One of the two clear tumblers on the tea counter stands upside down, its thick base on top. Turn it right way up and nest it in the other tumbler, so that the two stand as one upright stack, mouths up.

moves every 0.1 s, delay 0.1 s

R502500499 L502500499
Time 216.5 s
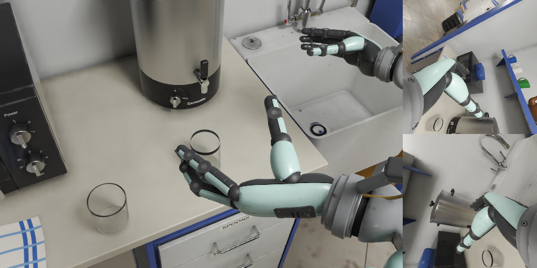C549 R553626415401504513513533593096t515488623i521606624m504606625r487607622e652653433 L506592328459493591586463536096t515512623i521394624m504394625r487393622e525626229

L500503500497503500500
L497508500492508500500
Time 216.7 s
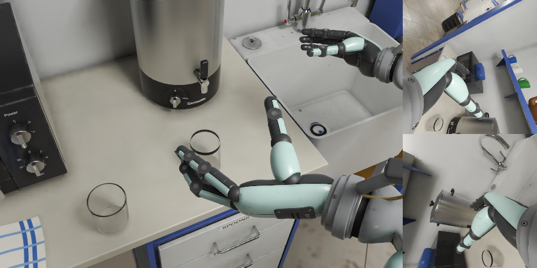C549 R553626415401504512513533593096t515488623i521606624m504606625r487607622e652653433 L506593328460495592586464535096t515512623i521394624m504394625r487393622e525626228

L495515499487515500500
L494522500483522500500
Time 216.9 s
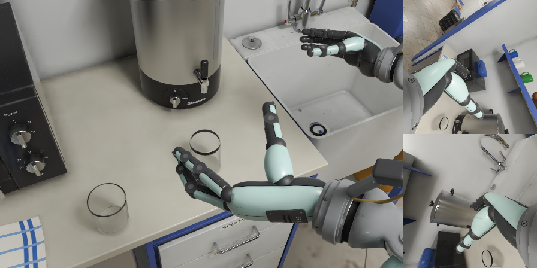C549 R553626415401504513513533593096t515488623i521606624m504606625r487607622e652653433 L505597328470504595590467529096t515512623i521394624m504394625r487393622e525629224

L496527502486528500500
L501529505491533500500
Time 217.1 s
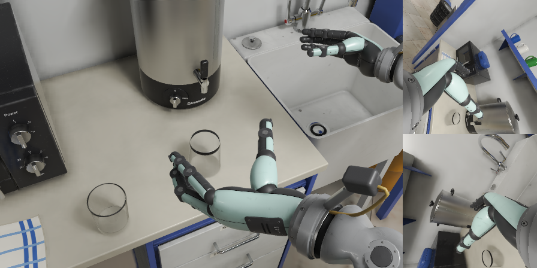C549 R553626415401504513513533593096t515488623i521606624m504606625r487607622e652653433 L504603329490515598594470514096t515512623i521394624m504394625r487393622e524633219

L504531511500535498500
L505531516510533495500
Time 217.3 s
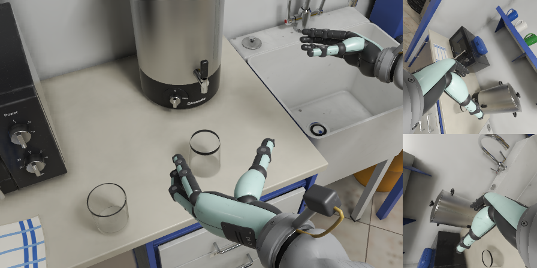C549 R553626415401504512513533593096t515488623i521606624m504606625r487607622e652653433 L506610331516517597594469490096t515512623i521394624m504394625r487393622e524642215

R501499500 L504532520518528489500
L503534525522522483500
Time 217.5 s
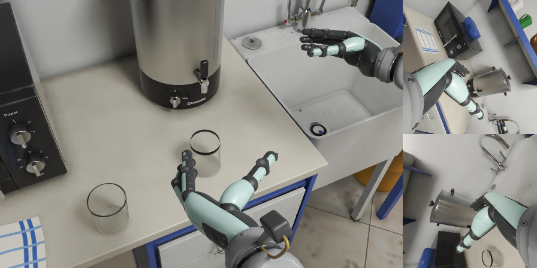C549 R553626415401504513513533593096t515488623i521606624m504606625r487607622e652653433 L507617335538503593587465466096t515512623i521394624m504394625r487393622e523654215

L502534526523515478500
L502534526522511474500
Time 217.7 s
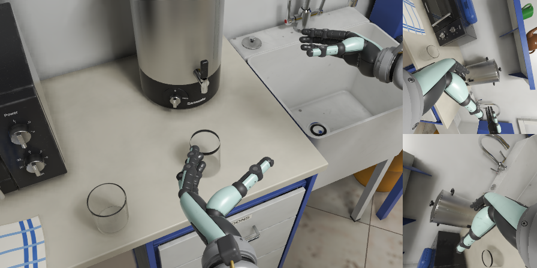C549 R553626415401504513513533593096t515488623i521606624m504606625r487607622e652653433 L508623341547481586576459449096t515512623i521394624m504394625r487393622e523666219

L503533526520508471500
L504531524518506469500
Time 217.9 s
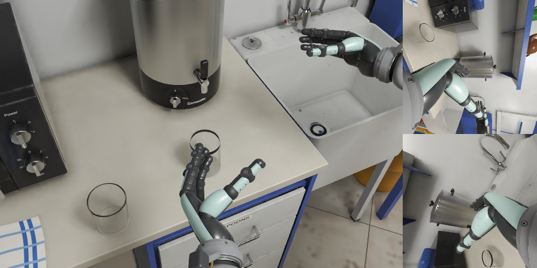C549 R553626415401504513513533593096t515488623i521606624m504606625r487607622e652653433 L508630346546458578562452438096t515512623i521394624m504394625r487393622e524678225

L505530523517505468500
L506528522516505468500
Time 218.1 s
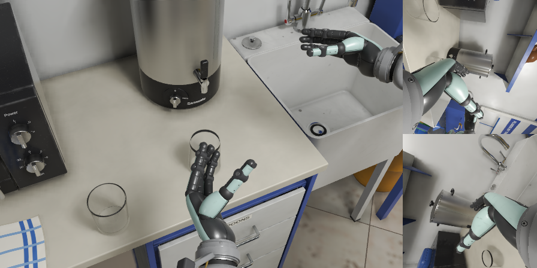C549 R553626415401504513513533593096t515488623i521606624m504606625r487607622e652653433 L508637351536438570547448429096t515512623i521394624m504394625r487393622e528689230

L506525520514505468500
L507524519513504467500
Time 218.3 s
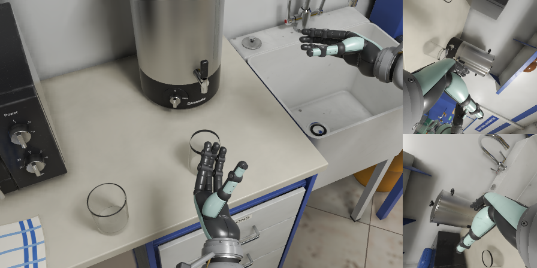C549 R553626415401504513513533593096t515488623i521606624m504606625r487607622e652653433 L508642355522424561531446421096t515512623i521394624m504394625r487393622e532699236

L507521518513504467500
L507520517513505467500
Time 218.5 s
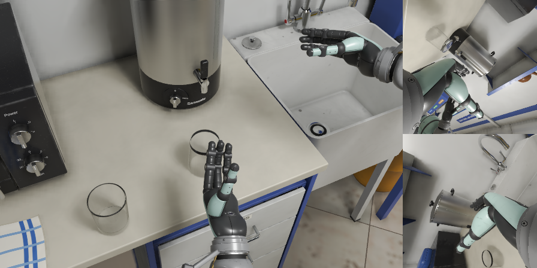C549 R553626415401504513513533593096t515488623i521606624m504606625r487607622e652653433 L508647359503415552515449415096t515512623i521394624m504394625r487393622e537706242

L507518516512505467500
R502499500 L507517517512505467500
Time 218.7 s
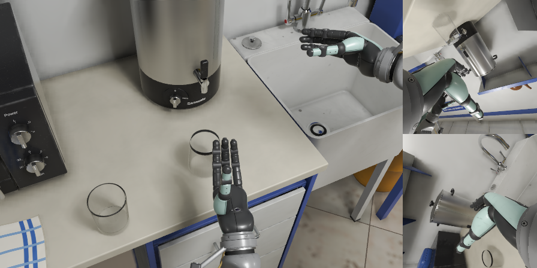C549 R553626415401504513513533593096t515488623i521606624m504606625r487607622e652653433 L508652363483412544499455411096t515512623i521394624m504394625r487393622e543712247

L507516517512505467500
L506515517511505467500
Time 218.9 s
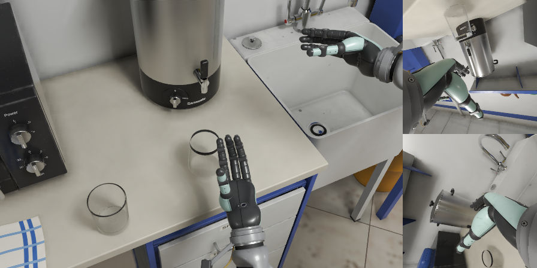C549 R553626415401504513513533593096t515488623i521606624m504606625r487607622e652653433 L508657366462415537485466407096t515512623i521394624m504394625r487393622e549718254

L506513518510505467500
L506513520510506466500
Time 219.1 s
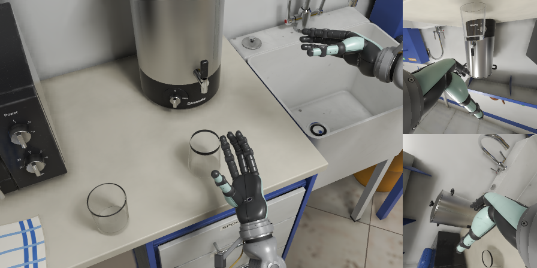C549 R553626415401504513513533593096t515488623i521606624m504606625r487607622e652653433 L508661370443425533474479406096t515512623i521394624m504394625r487393622e553719258

L507512522509507467500
L507512524508507467500e504494525
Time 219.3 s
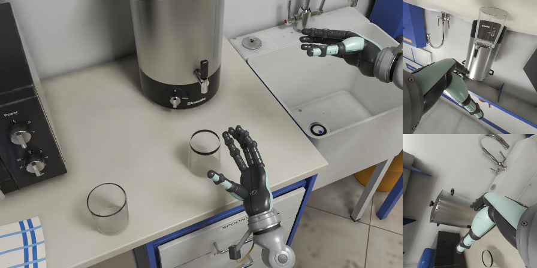C549 R553626415401504513513533593096t515488623i521606624m504606625r487607622e652653433 L509664375427440531466493406096t515512623i521394624m504394625r487393622e556720264

L507512527504507466500e486481520
L508512530500507465500e472468517
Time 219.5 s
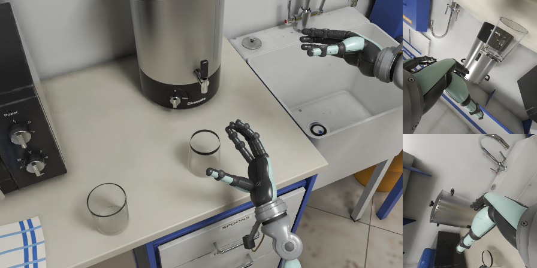C549 R553626415401504513513533593096t515488623i521606624m504606625r487607622e652653433 L510668381415459533461507408096t515512623i521394624m504394625r487393622e554717268

L508512530495507467500e462455514
L507513528488508471500e462450513
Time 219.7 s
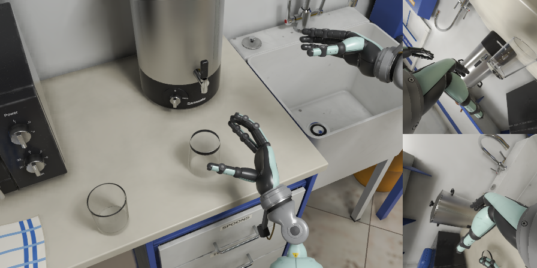C549 R553626415401504513513533593096t515488623i521606624m504606625r487607622e652653433 L511672389409483538459515410096t515512623i521394624m504394625r487393622e547708271

L505511521485507478500e470454510
L504508513484506485500
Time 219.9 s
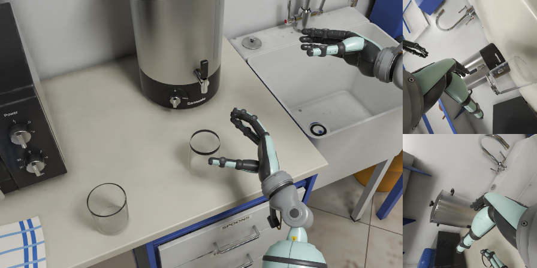C549 R553626415401504513513533593096t515488623i521606624m504606625r487607622e652653433 L512675394410503544457512411096t515512623i521394624m504394625r487393622e540699274

L501504505485505491500
L499502500487504494500
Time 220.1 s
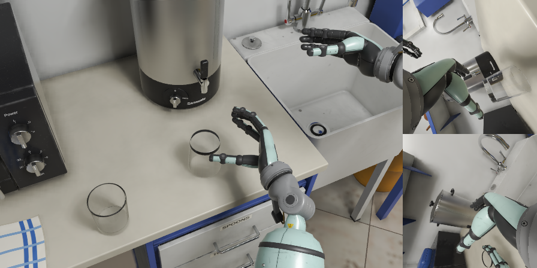C549 R553626415401504513513533593096t515488623i521606624m504606625r487607622e652653433 L512677396412514546454505411096t515512623i521394624m504394625r487393622e536690274

L499501498491503496500
hold
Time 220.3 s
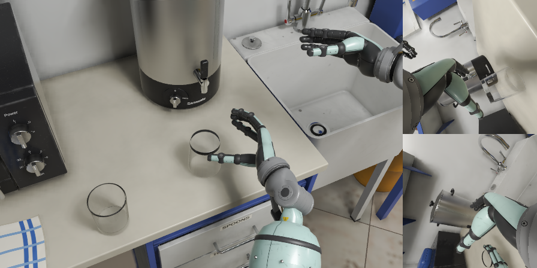C549 R553626415401504513513533593096t515488623i521606624m504606625r487607622e652653433 L512677395414520547452500412096t515512623i521394624m504394625r487393622e533685274

hold
hold
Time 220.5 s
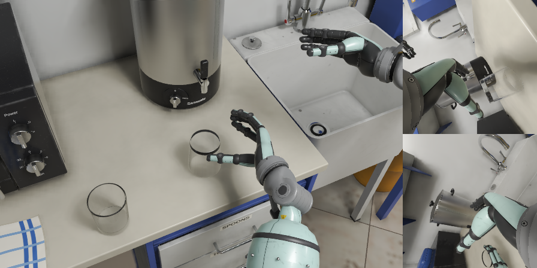C549 R553626415401504513513533593096t515488623i521606624m504606625r487607622e652653433 L512677395414521547452500412096t515512623i521394624m504394625r487393622e533685274

hold
hold
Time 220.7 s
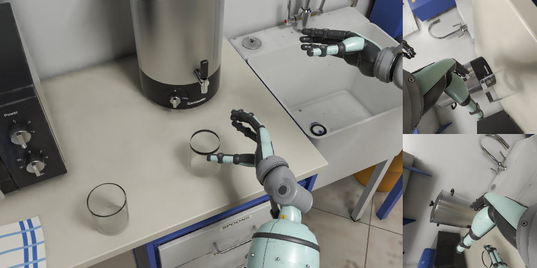C549 R553626415401504513513533593096t515488623i521606624m504606625r487607622e652653433 L512677395414521547452500412096t515512623i521394624m504394625r487393622e533685274

L503499500
hold
